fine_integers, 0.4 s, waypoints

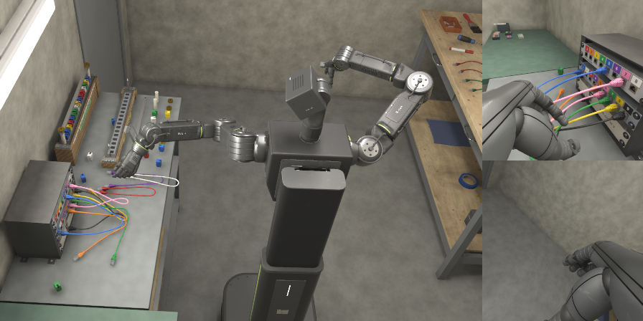R 545 -160 353, 0 0 -100, 100 0 0, 81, tips 13 -10 103, 18 89 104, 3 90 105, -11 90 102, -24 88 86. L 142 671 171, 2 67 -74, 100 -4 -1, 11, tips 13 -23 105, 13 -56 105, 5 -37 62, -8 -34 55, -18 -33 50. Base. Camera -1159 343 1588, 70 -7 -71, -2 -100 8
54491,-15958,35349,-22224,-22194,35,8060,1253,-1035,10329,1775,8899,10427,330,8962,10528,-1055,8990,10218,-2367,8784,8576,14203,67101,17070,-18397,-17542,-6987,1066,1275,-2307,10451,1258,-5570,10495,547,-3696,6195,-813,-3384,5521,-1752,-3323,4973,0,0,0

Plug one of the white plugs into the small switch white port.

54496,-15996,35339,-22230,-22202,50,8060,1252,-1034,10329,1776,8898,10428,330,8961,10528,-1056,8989,10218,-2367,8783,8577,24992,61847,5155,-19035,-16928,-7466,1050,1263,-2318,10450,1242,-5563,10490,543,-3701,6210,-815,-3384,5520,-1820,-3327,4897,6,-12,-3
